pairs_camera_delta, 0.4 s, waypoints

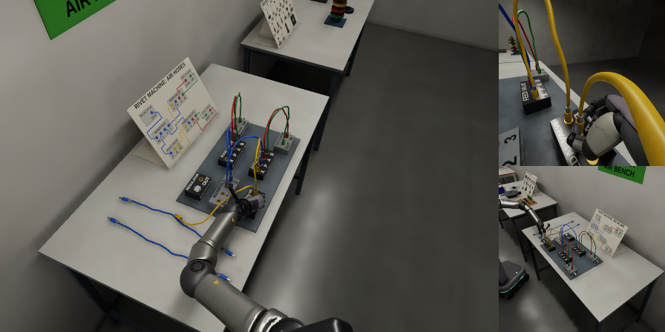R 13 116 1293, -14 -7 99, 99 -11 13, 3, tips 17 27 90, 15 48 92, 5 38 52, -9 37 47. Base. Camera 1118, 4 -65 -76

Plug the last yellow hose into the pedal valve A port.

position x=-2 y=+7 z=+5 rotation rx=+0.0 ry=+0.7 rz=-0.6 grip=-3 thumb thumb_x=+2 thumb_y=+26 thumb_z=-19 index index_x=+6 index_y=-23 index_z=-20 middle middle_x=+0 middle_y=+0 middle_z=+0 ring ring_x=+0 ring_y=-1 ring_z=+0 | base forward=+0 left=+0 turn_left=+0.0
